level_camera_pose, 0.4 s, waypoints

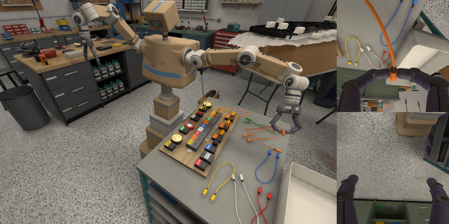R -503 331 1000, -1 100 -2, 80 0 -60, 126, tips 0 -74 146, 0 74 147. L 534 501 497, -15 86 -49, 96 0 -29, 8, tips 0 13 129, 0 -11 131. Base. Camera 1551, 0 60 80, 100 0 0
R374583500499600498580500440126t500500500i500500500 L633625374485586451596500471008t500500500i500500500 B500500500

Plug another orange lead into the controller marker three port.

R375582500499600498580500440126 L634625374485586451596500471000t500492496i500515491 B562497500
